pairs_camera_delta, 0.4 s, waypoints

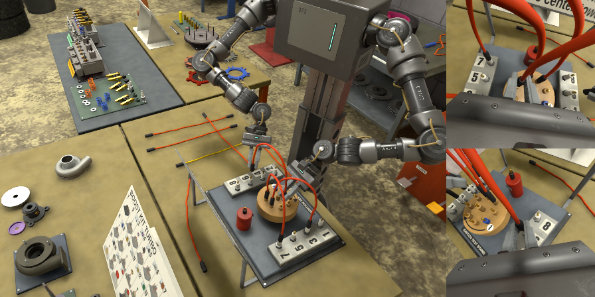R 116 65 1290, -16 99 -3, -98 -16 15, 15. L 212 164 1152, -63 74 24, -45 -60 66, 15. Base. Camera 1876, 2 -74 -68

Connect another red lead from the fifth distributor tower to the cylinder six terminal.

R: position x=+0 y=+8 z=+7 grip=-15 | L: position x=-2 y=+7 z=+7 rotation rx=+0.3 ry=+0.7 rz=-0.8 grip=-14 | base forward=+0 left=+0 turn_left=+0.0
